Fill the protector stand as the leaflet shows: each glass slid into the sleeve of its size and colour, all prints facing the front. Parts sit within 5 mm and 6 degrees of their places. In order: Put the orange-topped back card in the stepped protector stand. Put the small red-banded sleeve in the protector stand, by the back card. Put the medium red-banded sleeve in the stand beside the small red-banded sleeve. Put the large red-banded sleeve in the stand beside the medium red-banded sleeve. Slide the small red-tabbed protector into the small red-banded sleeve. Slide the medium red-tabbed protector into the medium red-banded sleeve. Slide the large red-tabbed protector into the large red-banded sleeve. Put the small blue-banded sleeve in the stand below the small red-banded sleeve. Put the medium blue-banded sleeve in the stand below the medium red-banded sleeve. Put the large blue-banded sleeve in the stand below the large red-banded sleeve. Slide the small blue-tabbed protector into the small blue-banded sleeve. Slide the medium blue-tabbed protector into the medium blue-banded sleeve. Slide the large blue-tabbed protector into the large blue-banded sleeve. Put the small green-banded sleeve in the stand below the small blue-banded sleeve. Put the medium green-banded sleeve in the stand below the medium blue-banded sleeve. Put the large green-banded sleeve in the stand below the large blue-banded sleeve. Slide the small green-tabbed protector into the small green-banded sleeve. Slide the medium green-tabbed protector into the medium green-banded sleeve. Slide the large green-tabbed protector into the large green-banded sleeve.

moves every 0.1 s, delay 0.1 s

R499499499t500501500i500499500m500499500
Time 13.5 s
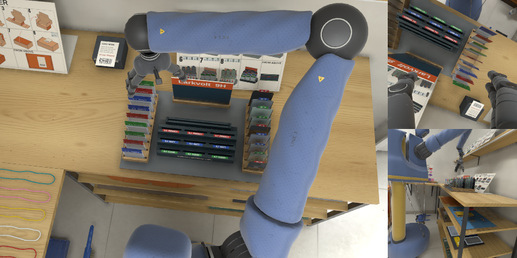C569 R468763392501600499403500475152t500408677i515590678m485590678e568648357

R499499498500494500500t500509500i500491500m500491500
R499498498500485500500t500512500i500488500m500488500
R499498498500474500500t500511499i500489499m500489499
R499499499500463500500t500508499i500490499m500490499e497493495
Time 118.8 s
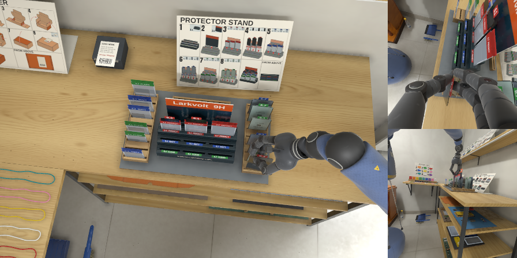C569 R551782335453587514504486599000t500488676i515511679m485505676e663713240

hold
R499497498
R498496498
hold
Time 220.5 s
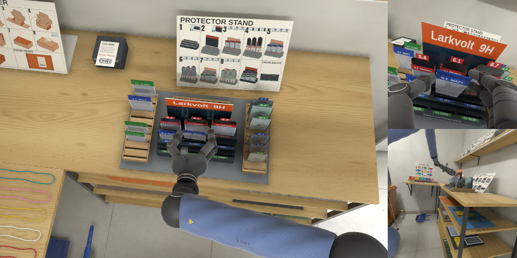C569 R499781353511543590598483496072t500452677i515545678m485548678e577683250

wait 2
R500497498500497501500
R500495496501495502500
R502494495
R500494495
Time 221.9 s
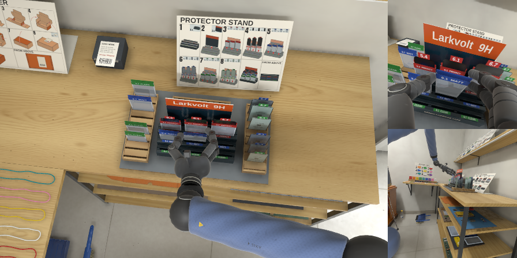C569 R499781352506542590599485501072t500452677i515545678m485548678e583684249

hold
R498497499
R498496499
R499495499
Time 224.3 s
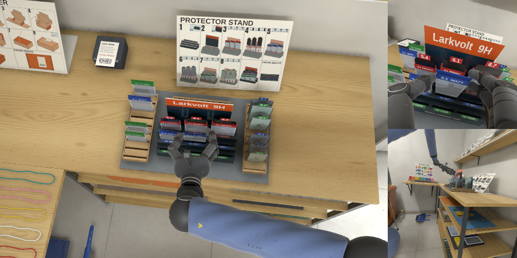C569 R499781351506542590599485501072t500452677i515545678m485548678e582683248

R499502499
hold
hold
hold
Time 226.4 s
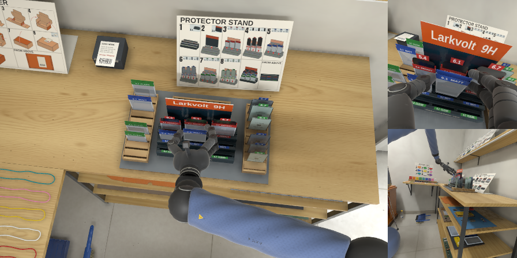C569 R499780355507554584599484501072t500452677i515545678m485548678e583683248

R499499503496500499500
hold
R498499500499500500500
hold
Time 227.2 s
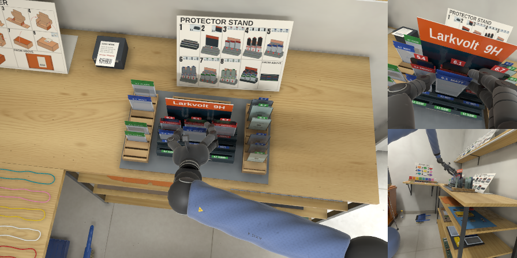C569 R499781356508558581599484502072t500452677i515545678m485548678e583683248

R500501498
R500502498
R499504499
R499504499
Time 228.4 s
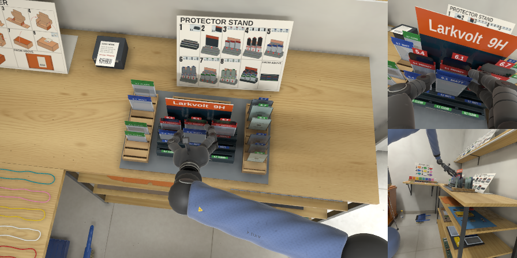C569 R499785356508558581599484502072t500452677i515545678m485548678e583685250

R499503498
R499502498t500502500m500498500
R499501499t500501500m500499500
Rt500499500i500501500m500501500
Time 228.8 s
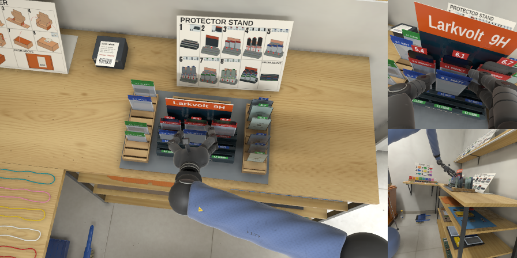C569 R499787356508558581599484502073t500451677i515545678m485548678e583686250

Rt500498500i500503500m500502500
Rt500496500i500504500m500504500
Rt500495500i500505500m500505500
Ri500505500m500503500
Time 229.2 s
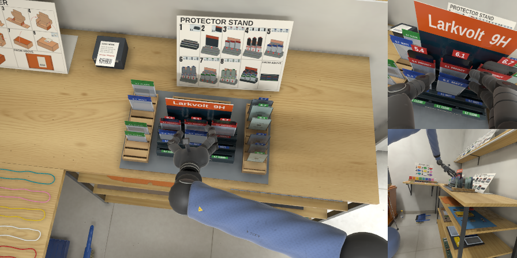C569 R499787356508558581599484502080t500448677i515549678m485552678e582686250

Rt500498500m500501500
hold
hold
R499492496e499496498
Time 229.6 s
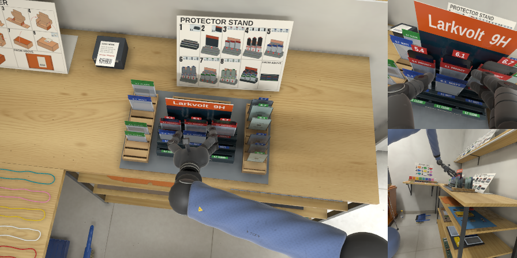C569 R499787356508558581599484502084t500446677i515552678m485553678e582686250

R498486492
R497480488
R496480486t500496500i500505500m500504500
R488479488t500495500i500506500m500505500
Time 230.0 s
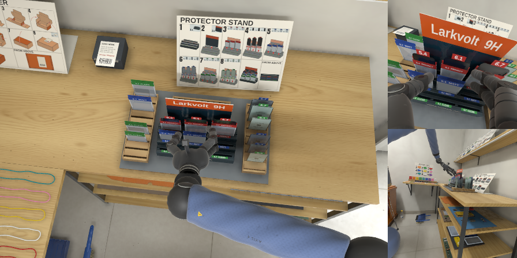C569 R498780352507558581599484502085t500445677i515553678m485553678e583681247

R477479493501501500500
R465481499502501500500
R457483504503501500500e458494507
R453487509504501500500e452497509
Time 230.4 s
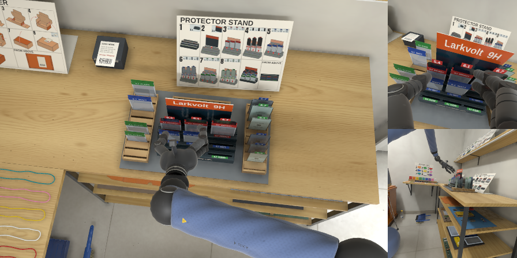C569 R485772351508556583599485501093t500441677i515557678m485557678e570677248

R451489513504501500500
R451492518504501500500
R452496523504501500500
R456501529504501500500
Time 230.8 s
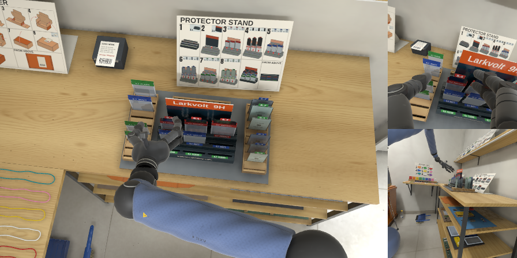C569 R465769360510552585599485498094t500441677i515557678m485557678e549679252

R461505534505501500500
R469511539505501500500
R476515542505501500500e466530515
R484518544505500501500e472531515
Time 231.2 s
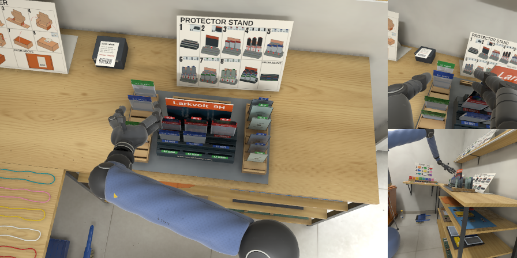C569 R451774377512547587599485495094t500441677i515557678m485557678e531689258

R490520542505500501500
R496520536
R499519527503500500500
R501516514
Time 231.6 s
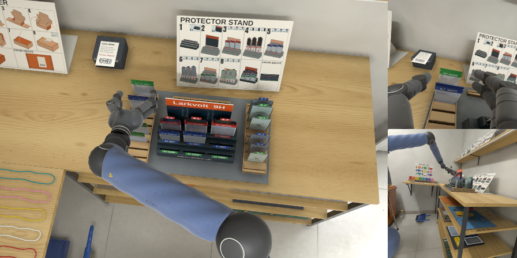C569 R448783393513544589599486493094t500441677i515558678m485557678e523701263

R501513503
R501507499
hold
hold
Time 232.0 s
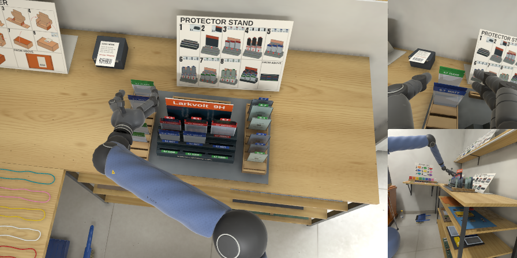C569 R449787394512543590599486493094t500441677i515558678m485557678e523703264

hold
hold
hold
R500499499
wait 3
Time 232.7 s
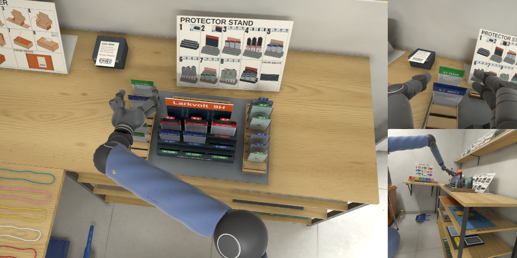C569 R449787394512543590599486493094t500441677i515558678m485557678e524703264

R499502498
R499507498t500502500i500498500m500498500
R499512498t500503500
R499513499t500502500
R499511499t500502500m500498500
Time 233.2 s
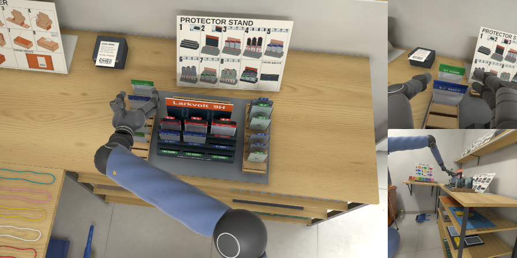C569 R449791394512543590599486493091t500443677i515556678m485556678e523706265

R499508499t500500499i500499500m500499500
R499504498t500501500i500498500m500498500
Rt500499500i500499500m500500499
Rm500501500
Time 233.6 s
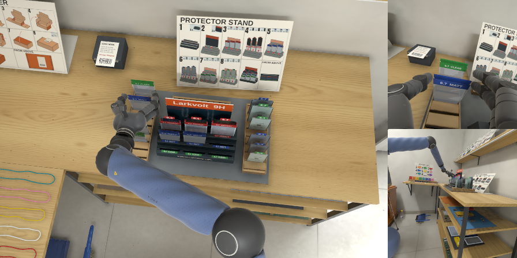C569 R449794394512542590599486493088t500444677i515555678m485555678e523707266

Rt500504500i500496500m500496500
Ri500495500m500495501
Rt500505500m500495500
Rt500502500i500499500m500499500
Rt500505500i500497500m500497500
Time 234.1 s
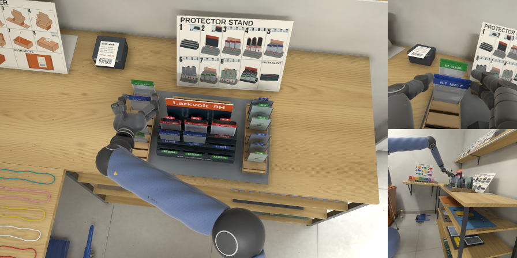C569 R449794393512543590599486493080t500448677i515550678m485552678e523707266

Rm500496500
Rt500505500i500496500m500495500
Rm500493500
Rt500505499i500497499
hold
Rt500504500i500499500m500495500
R499497499t500502500i500502500
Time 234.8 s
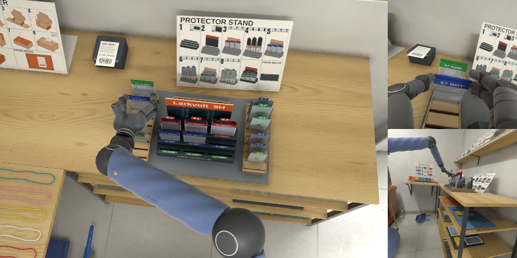C569 R449794393512543590599486493077t500449676i515545678m485552678e523707266

R499491499m500496499
R499482499t500501500i500502500
R500473498m500496500
R499467497t500503500
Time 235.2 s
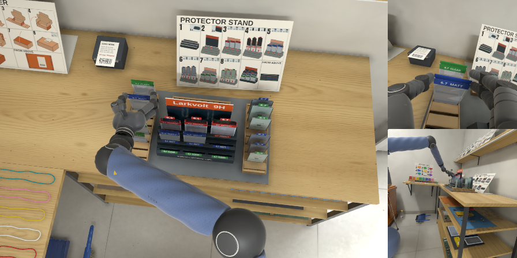C569 R449789394512542590599486493079t500448677i515547678m485551678e524704264

R498462490t500504500i500499500m500495500
R498458481t500505500m500494500
R499457472
R501458467500500500500
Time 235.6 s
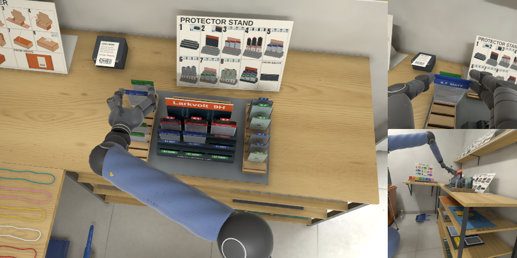C569 R449773388512542590599486494078t500449677i515547678m485551678e527693259

R504461462t500503499m500495499e513470484
R509465459e516470483
R516472458t500502500i500501500m500496500e522472483
R524478458
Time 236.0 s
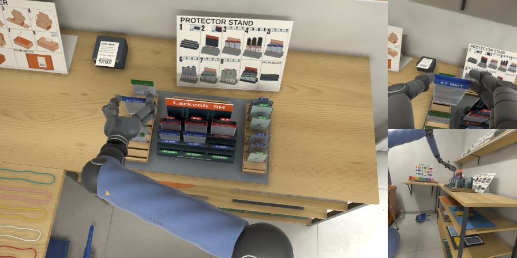C569 R452758372511542590599486494078t500449676i515547678m485551678e535679252

R533484462
R540489468m500495500
R545495473t500504500
R548499477i500499500e545491489
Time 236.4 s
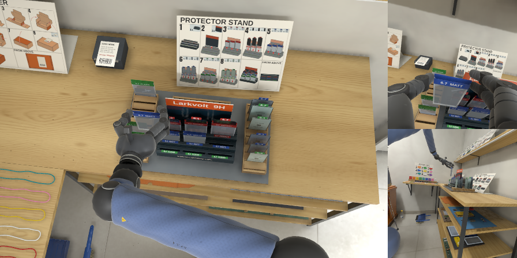C569 R467752357511542590599486494079t500448677i515547678m485551678e553670245

R550502480e547494489
R550505482e548499490
R551507485500501500500e549503491
R551509487e549505491
